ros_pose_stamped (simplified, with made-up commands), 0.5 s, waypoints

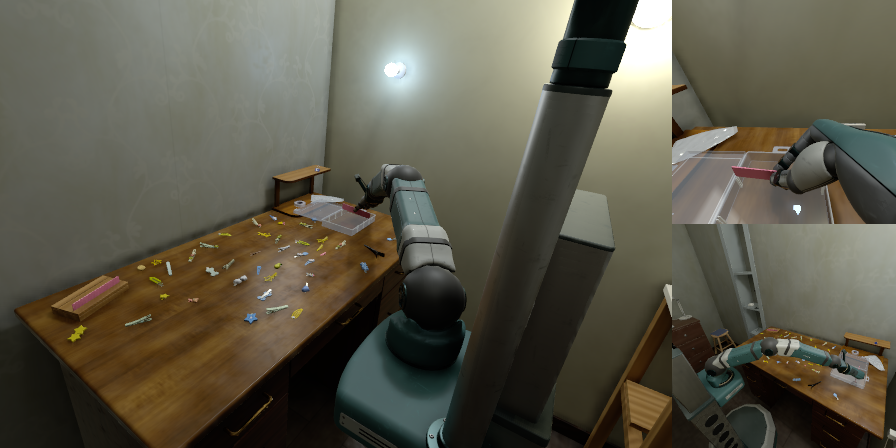R 574 -663 800, 70 -6 -71, -19 -98 -11, 0, tips 14 39 125, 17 52 126, 5 41 64. Base. Camera -67 573 1342, 47 -79 -41, -84 -54 8
pose: {position: {x: 0.5736, y: -0.6626, z: 0.8004}, orientation: {x: -0.917, y: 0.110, z: -0.382, w: 0.014}}
gripper: {position: 0.0000}
thumb: {thumb_x: 0.0141, thumb_y: 0.0393, thumb_z: 0.1249}
index: {index_x: 0.0166, index_y: 0.0521, index_z: 0.1258}
middle: {middle_x: 0.0052, middle_y: 0.0406, middle_z: 0.0639}
base: {forward: 0.0000, left: 0.0000, turn_left: 0.000}

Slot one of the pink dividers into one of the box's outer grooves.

pose: {position: {x: 0.5738, y: -0.6625, z: 0.7980}, orientation: {x: -0.917, y: 0.110, z: -0.382, w: 0.014}}
thumb: {thumb_x: 0.0150, thumb_y: 0.0433, thumb_z: 0.1239}
index: {index_x: 0.0170, index_y: 0.0491, index_z: 0.1251}
middle: {middle_x: 0.0052, middle_y: 0.0403, middle_z: 0.0645}
